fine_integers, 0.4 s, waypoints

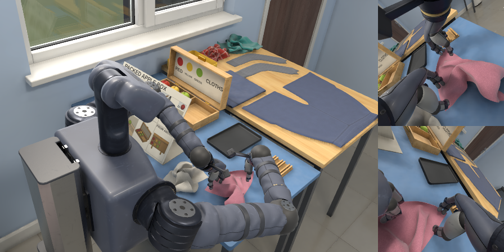R 636 4 34, 0 0 -100, 75 66 0, 36, tips 15 22 124, 24 72 125, 6 72 125, -10 40 66, -22 39 60. L 498 50 28, 0 0 -100, -98 -21 0, 36, tips 15 -21 124, 24 -72 125, 6 -72 125, -10 -40 66, -22 -39 60. Base. Camera -279 -627 1061, 54 59 -60, 77 -63 7
63600,422,3372,12930,28631,-47,3559,1512,2163,12419,2373,7240,12528,603,7204,12493,-1002,3978,6581,-2152,3904,5972,49780,4955,2751,24374,-19796,26,3567,1506,-2137,12428,2406,-7188,12540,648,-7219,12548,-970,-3992,6593,-2153,-3943,5975,0,0,0

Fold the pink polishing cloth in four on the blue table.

63572,430,1642,12934,28625,-36,3583,1506,2075,12445,2395,7230,12545,603,7196,12541,-1014,3988,6652,-2072,3892,6025,49851,4938,1713,24457,-19739,-23,3581,1494,-2100,12427,2360,-7167,12541,650,-7272,12552,-973,-3989,6591,-2138,-3953,5976,-1,0,-5
